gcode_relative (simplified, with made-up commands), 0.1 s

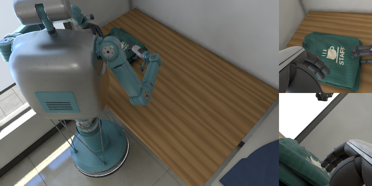R 381 -292 866, 48 48 -74, 52 52 68, 44, tips 15 17 125, 21 76 126, 4 77 125. L 320 -123 1042, -34 -38 -86, -94 7 34, 44, tips 15 -17 124, 22 -76 125, 4 -76 125. Base. Camera -694 -447 1888, 59 7 -80, 4 -100 -6

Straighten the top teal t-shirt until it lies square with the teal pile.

T1 G91 G1 X2.1 Y3.0 Z-0.6 A0.3 B-0.2 C0.0 S44.0
T2 G91 G1 X0.0 Y0.0 Z0.0 A0.0 B0.0 C0.0 S44.1
